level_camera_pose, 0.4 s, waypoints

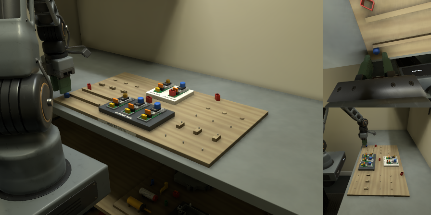R -327 376 949, 1 100 1, 77 0 -64, 27. Base. Camera 426, -1 43 90, 100 2 0
R418594487501600501577500436027 B500500500

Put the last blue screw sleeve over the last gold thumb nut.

R418598487501600501577500436027
